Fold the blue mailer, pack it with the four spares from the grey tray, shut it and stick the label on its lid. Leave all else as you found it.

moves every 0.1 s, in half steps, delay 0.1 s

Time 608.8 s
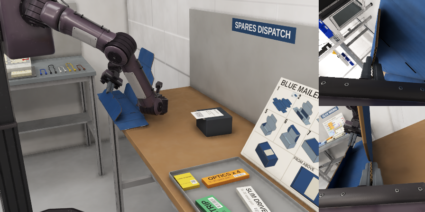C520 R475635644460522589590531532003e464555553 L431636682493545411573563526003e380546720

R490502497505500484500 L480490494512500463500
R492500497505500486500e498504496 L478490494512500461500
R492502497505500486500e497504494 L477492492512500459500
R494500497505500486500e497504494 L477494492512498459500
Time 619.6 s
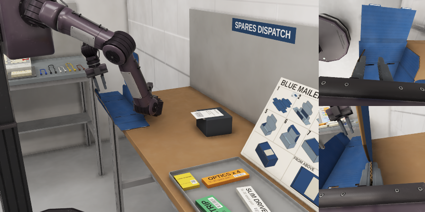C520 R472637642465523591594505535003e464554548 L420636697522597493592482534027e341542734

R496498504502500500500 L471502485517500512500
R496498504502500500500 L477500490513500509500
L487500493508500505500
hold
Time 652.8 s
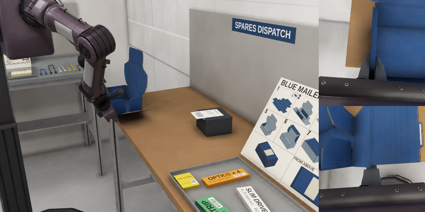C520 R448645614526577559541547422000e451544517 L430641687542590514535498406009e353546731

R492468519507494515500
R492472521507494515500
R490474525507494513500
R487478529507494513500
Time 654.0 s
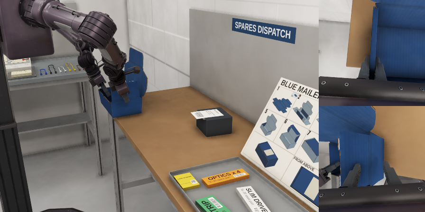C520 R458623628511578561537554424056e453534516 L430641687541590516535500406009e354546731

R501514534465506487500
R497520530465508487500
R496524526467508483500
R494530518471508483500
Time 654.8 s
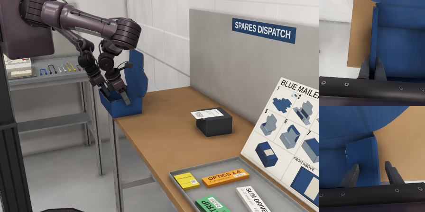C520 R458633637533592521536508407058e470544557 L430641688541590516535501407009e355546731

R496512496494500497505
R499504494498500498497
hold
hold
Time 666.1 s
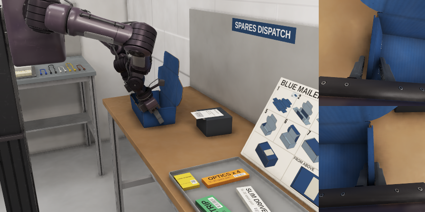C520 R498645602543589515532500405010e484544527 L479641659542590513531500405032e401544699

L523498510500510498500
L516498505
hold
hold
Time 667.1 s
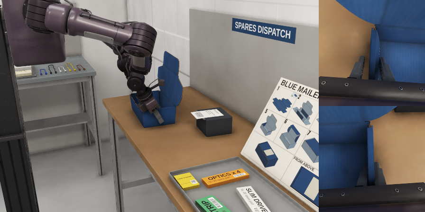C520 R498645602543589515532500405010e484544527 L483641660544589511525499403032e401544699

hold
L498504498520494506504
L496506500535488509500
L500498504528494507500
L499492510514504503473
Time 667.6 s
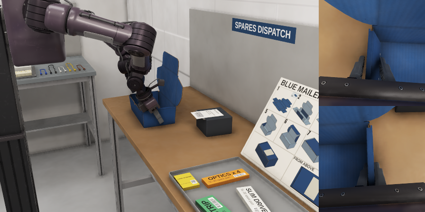C520 R498645603543589515532500405010e484544527 L482642661540588524529513405034e408546695

L497492510
hold
hold
hold
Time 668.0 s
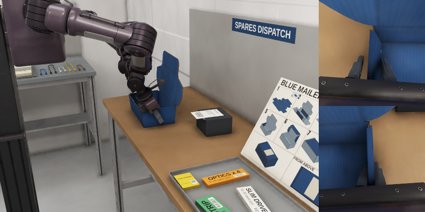C520 R498645603543589516533501406010e484544527 L482641662539587528527518406037e409546694

hold
hold
hold
hold
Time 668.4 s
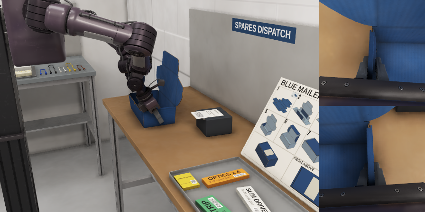C520 R498645603543589516533502406010e484544527 L482640661540588526527516405015e408545695

hold
L500502504504500500500
R497512490496502500500 L500502498484500497500
R497508490496506500500 L503502494467498491500
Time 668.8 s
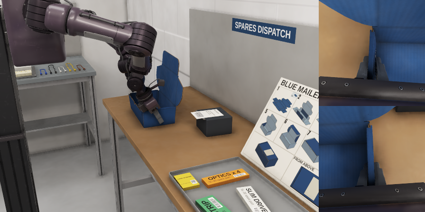C520 R498645603543589516533502406010e484544527 L482640661540588525527514405014e407545696

R497504492496508500500 L500502498478498494500
R497500492498506500500 L498498500498502500500
R501500488498504500500 L498494498504502500496
hold
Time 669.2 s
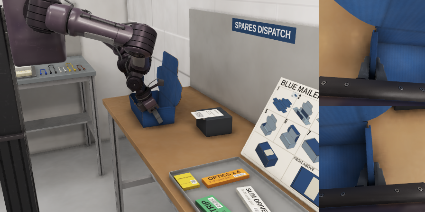C520 R497645603543589514529501404009e483545528 L483641661544589512528499404010e401544699

R501502490 L498496498
hold
hold
hold
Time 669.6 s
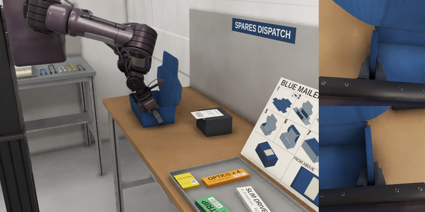C520 R497645602543589514528502404009e483545527 L483641661543589514528501404009e402544699

hold
hold
R498498496 L496514498
R496496500 L496530498
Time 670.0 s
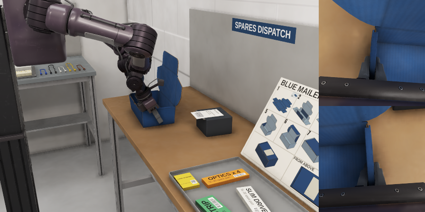C520 R497645602544589514528501404009e483545527 L483641661544589513528501404009e402544699

R495496506 L496536502e509510493
R497498506500500500523 L494542501500500502504
L494542499
hold
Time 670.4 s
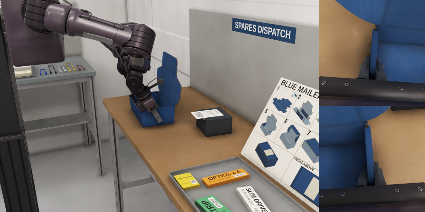C520 R497645602544589512527499404009e483546529 L483644661545589513528500404010e402545698

hold
hold
hold
hold
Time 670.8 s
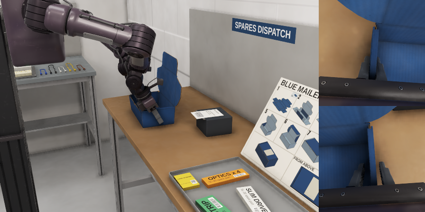C520 R496645603544589512528500404032e483546530 L483645661543590512528500404010e403545697

hold
R502498500498502500500
R508492503486504497500
R512486505474506494500
R510482501474502494500
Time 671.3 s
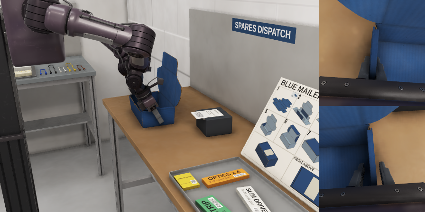C520 R497644603545589508526495404032e483546533 L483645661543590513528500404009e403546697

R509484493480496494475
R507490491490496497500
hold
hold
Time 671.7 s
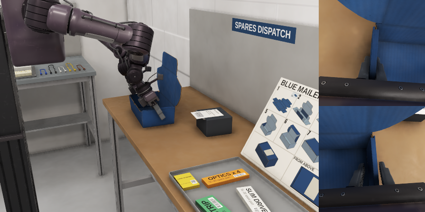C520 R499641602548587496527481406032e482546540 L483645661543590512528500404009e403546697

hold
hold
hold
hold
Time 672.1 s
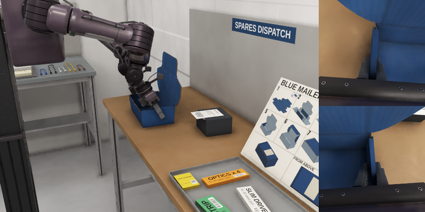C520 R499640602548588498527483405015e482546539 L483645661543590512528500404009e403545697

R500504500498500500500
R499504506518500506500
R497504512535500511500
R497502508524500506500
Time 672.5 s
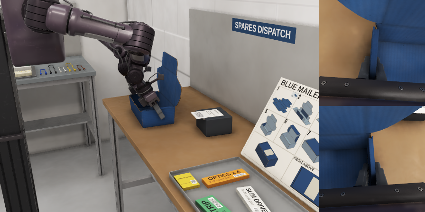C520 R499641602546589505528491404012e483545534 L483645661543590513528500404009e403546697

R500504504502500500500
hold
R497504506498500500497
hold
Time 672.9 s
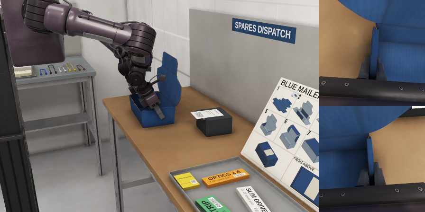C520 R499640603544589513528500404009e484544528 L483645661543590513528500404009e403546697

hold
hold
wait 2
R500520504
R500534504
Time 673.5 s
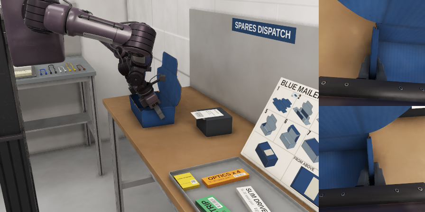C520 R499640603544589512527500404009e484545528 L483645661543590513528500404009e403546697

R500548504
R498554504 L498526500
R498542504500500502504
R498534504500500502524 L498528500500500498525
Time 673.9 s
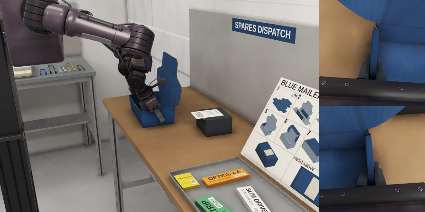C520 R499644603544589512527500404010e483546529 L483645661543590513528500404010e404546697

R504502502500500500500 L502502502500500500500
hold
hold
R496502498500500498503
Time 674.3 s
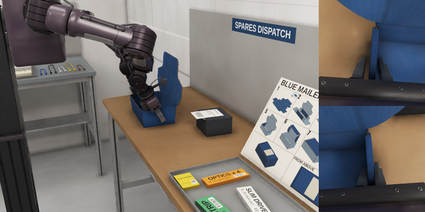C520 R500645604544589512527499404017e483546529 L484645661541590512528500404033e404546697

R496500498500500498485
hold
hold
hold
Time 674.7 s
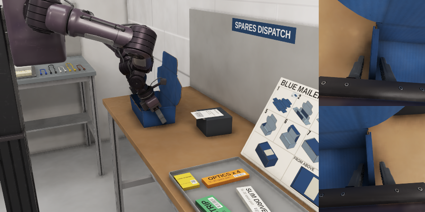C520 R500645603544589512527499404029e483546529 L483645661542590512528500404034e403545698

hold
R495510493494500497524 L492514499508500499500
R493520489486500495500 L488522503516500498500
R495522486482500494500 L486524505518500500500
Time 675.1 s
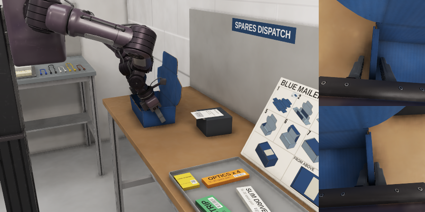C520 R500645603545589510528497404011e483547530 L484645662542589516528504404034e404546697

R496522484480502494500 L486526503518500502500
L496524504514500497500
R506514497499500494500 L500520500505502494500
R504494504514500497500 L501498492489500489500
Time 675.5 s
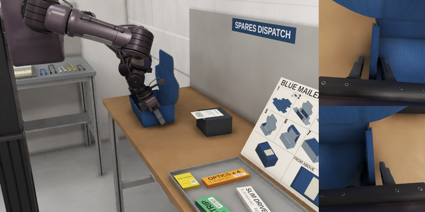C520 R499646601545590501528488405034e482548535 L482645663539589523527513405034e407547695

R499474508526500500500 L501476486479500484500
R499472506520500498500 L501472488485500485500
R496482502
hold
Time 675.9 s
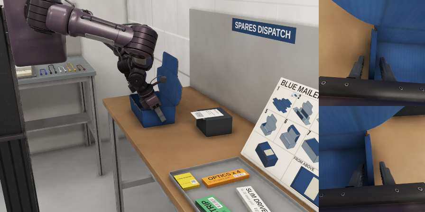C520 R499642603543589512528500404034e483546527 L483642661544589513528500404034e402544699

hold
R500502498
hold
hold
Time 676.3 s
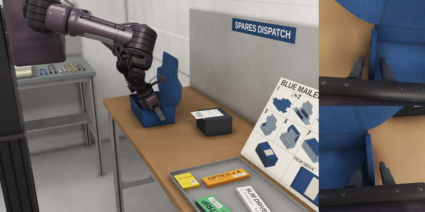C520 R499642603544589513528500404034e483546527 L482642661545588513528500404034e401544699

R498500496
hold
R500500496
hold
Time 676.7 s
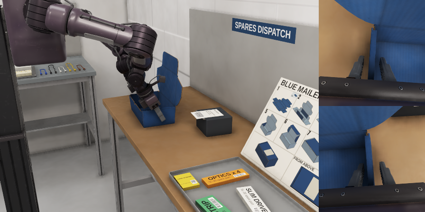C520 R499642603544589513528500404034e483546527 L482642661545588513528500404034e401544699

hold
R490468497 L490468497
R482434494500500500506 L480434496
R481412486 L474414498496496502500
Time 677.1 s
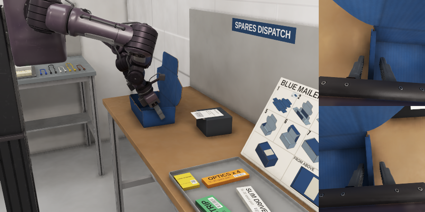C520 R498637603544589513528500404034e484545526 L481637661545588513528500404034e400543700

R483408472500500500528 L474414500491490505500
R493418447500502502500 L477432510483476508500
R505436420498500504540e499456424 L480454516473464513500e491476507
R515446403498500504540 L484470519466458517500
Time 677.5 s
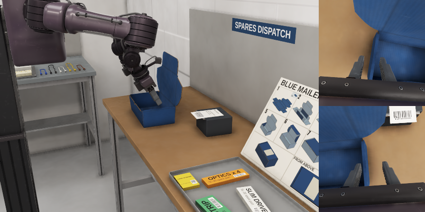C520 R496619594543589513528500404053e485537519 L476621662540591509540492409034e394537703

R518450395497500506540 L486476523464454517500
R518458393500500504532 L484478523462454517500
R520466391500500502521 L482478524462454517500
R526480392 L482478522462454517500
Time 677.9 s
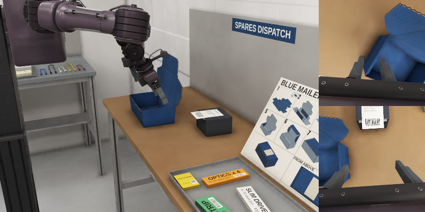C520 R500609571541591512528500404110e480529495 L473616667527596494570476433034e390533705

R532490391 L482478522464454517500
R535498389500500498500 L484480525464454517500
R535500389500500496500 L486480525462454517500
R532500391500500496500 L484478523464456517500
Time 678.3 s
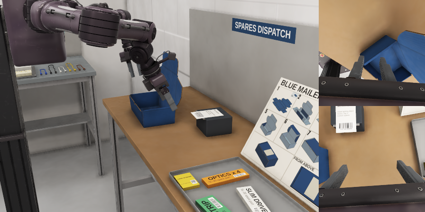C520 R507607547541590512528500404110e462526471 L469611673521595475591472470034e385532706

R534498391502500496500 L484480521466460515500
R537498389502500496500 L486484519473466512500
R535498389 L491488513479476508500
R534500391500500496500 L495494508489488505500
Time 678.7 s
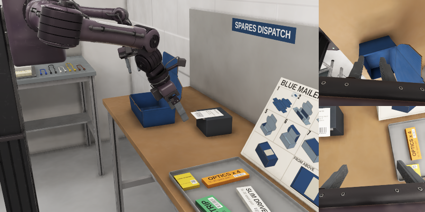C520 R515607523543589513528500404110e442524458 L466607677521589459598479503034e379532707

R534500391
R534500391500500496500e461500488 L498500498500500500500e504502498
R534498391e471504491 Le502496500
R534498391500500496500
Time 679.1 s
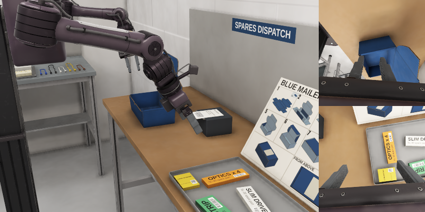C520 R524607498546588514528500404110e430522454 L466607677520588457598481507034e379532707

R530500390500500496500
R532498397
R529498402500500498500
R526498420500500496500
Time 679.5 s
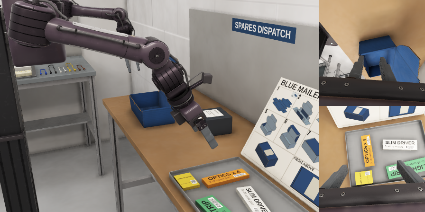C520 R531607474547587514529500404110e428522453 L466607677521588457598480507034e379531707

R518498441
R507498471
hold
R498496502
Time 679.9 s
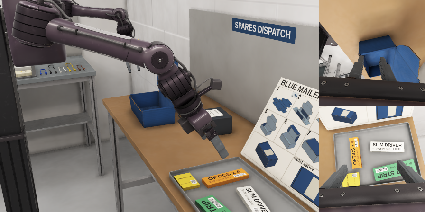C520 R535607464548586515529500404110e430522454 L466607677521588457598480507034e379531707

hold
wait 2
R496498502 L498498502
R496496504
R496494504 L496498502
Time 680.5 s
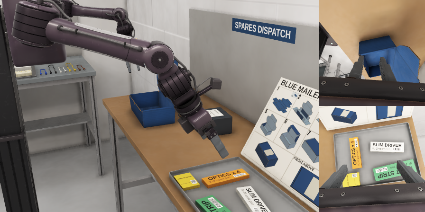C520 R535607464549586514529500404110e430522454 L466607677521588457598480507034e379531707

hold
hold
hold
R496498500 L500500500
R492498497500502500500 L502500500 B500499502
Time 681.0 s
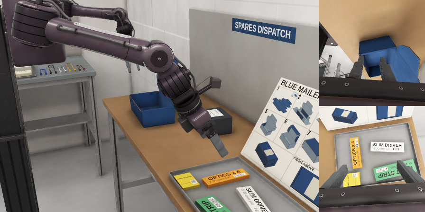C520 R535607464549586514529500404110e429522454 L466607678521588457598480507034e378531707

R488498495 L504498500500502500500 B499497505
R485500493500502500500 L506498499 B499496508
R481500488500504500500 L508498497500504498500 B499495509
R477498486500506500500e482502494 L512500497500506498500 B499494511
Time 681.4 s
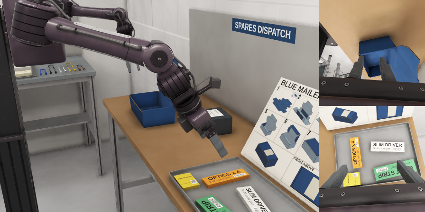C520 R534607464548586514528500404110e429521453 L466607678521588457598480507034e379532706

R475498486500506500500e480506494 L516500498500506500500 B499493513
R471498483500506500500 L518498496500506500500 B499492515
R468498481500506500500 L518498496500506500500 B499491517
R464500479500508500500 L520500496500506500500 B498491519
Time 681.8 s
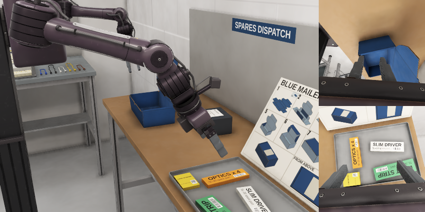C520 R534607464549586514528500404110e429521451 L467607677521588457598480507034e379532702

R462498478502508500500 L522498496500508500500 B498490520
R460498476500508500500 L522498496500510500500 B498489520
R460498476500508500500 L527498494500510500500 B498489521
R460500474500510500500 L527500494500508500500 B498489522
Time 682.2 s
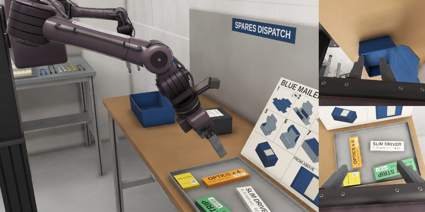C520 R534607464548586514528500404110e429520448 L467607677520588457598480506034e380533697

R458498474500510500500e462502496 L527500494500508500500 B498488523
R456498476500508500500 L527500494500510498500 B498488524
R456498474500508500500 L527498494500510498500 B498488523
R458498474500510500500 L527498494500508500500 B498488523
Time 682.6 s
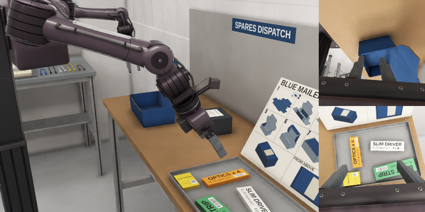C520 R534607464548586514528500404110e430519446 L466607677521588457598480506034e381533690

R458498476500510500500 L527500494500508500500 B498488523
R460498476500508500500 L527500494500510500500 B499488522
R460498476500508500500e462500498 L524498496500508500500 B499489521
R462498478500508500500 L522498496500508500500 B498490520
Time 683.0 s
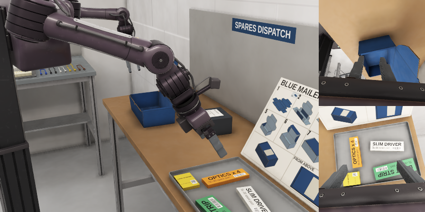C520 R534607464548586514528500404110e431517444 L467607677521588457598480506034e384532683

R464498479500508500500 L520500496500508500500 B498490519
R464498481500508500500 L518498496500506500500 B498491518
R470498481500506500500 L516498496502506500500 B499492517
R473498485500506500500 L514500495500506498500 B499493514
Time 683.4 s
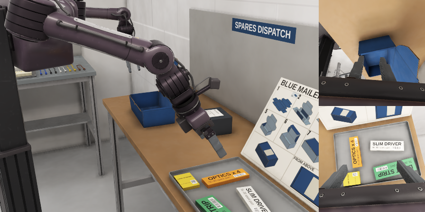C520 R534607464548586514528500404110e431517443 L467607678520588457598481507034e386531677

R477498488 L514500497500506498500 B499493512
R479498488500504498500 L510500499500504500500 B499494511
R481498490 L508498497 B499496509
R485498493500502500500 L504498498500502500500 B499497506
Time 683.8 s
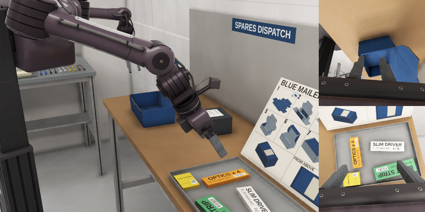C520 R534607464549586514528500404110e432515442 L467607678521588457598480507034e389530673

R490496497500502500500 L500498500 B500498504
R496498498
R498498500
hold
